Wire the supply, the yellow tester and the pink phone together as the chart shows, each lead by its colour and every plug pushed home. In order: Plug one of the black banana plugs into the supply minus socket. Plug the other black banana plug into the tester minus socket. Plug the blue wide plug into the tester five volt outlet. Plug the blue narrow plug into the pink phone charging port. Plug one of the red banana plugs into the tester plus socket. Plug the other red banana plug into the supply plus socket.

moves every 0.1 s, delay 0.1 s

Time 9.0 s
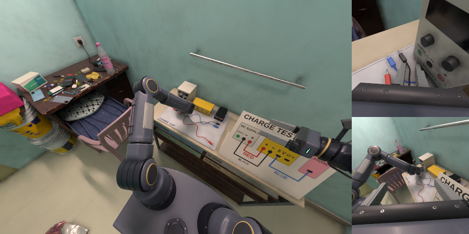C553 R583592315435527571576530557110e581535219 L506676422475564573594500533020e467585358

hold
hold
hold
hold
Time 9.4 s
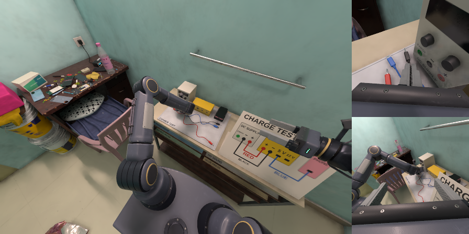C553 R584592315435527571576530557110e581535219 L506676422475564573594500533003e467585358

L495499493
L491497487
L490497484
L491498486500500500529
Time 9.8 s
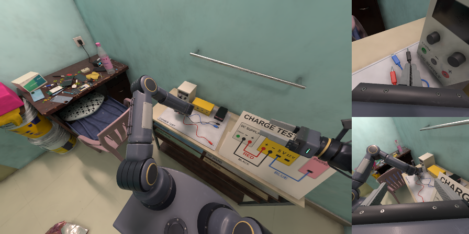C553 R583592315435527571576530557110e581535219 L503675418475564572594500533003e466583357

L494499491
hold
hold
L499499500
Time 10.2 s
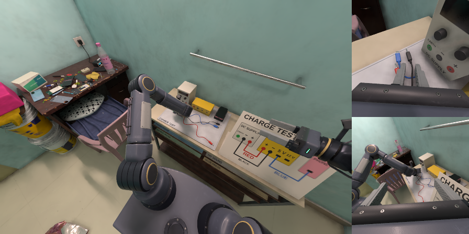C553 R583592315435527571576530557110e581535219 L502675415475564572594500533028e464581357

hold
L499497500
L499488499500502500500
L498480499500506500500
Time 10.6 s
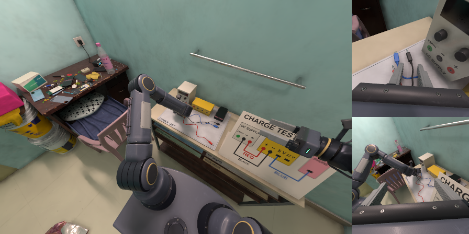C553 R583592315435527571576530557110e581535219 L501675415475564572595500533032e464581356

L496482499500514500500
L494489499501522500500
L492492498501525500500
L492492498500526500500
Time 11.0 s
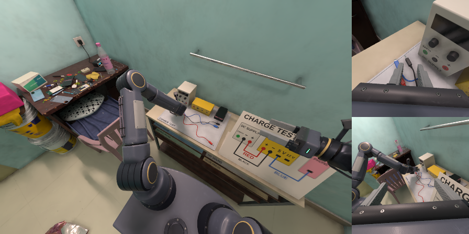C553 R583592315435527571576530558110e581535219 L499668415493564577600500509032e456573352

L492492497500525499500
L493492496501524499500
L494493496501520500500
L495495497500514500500
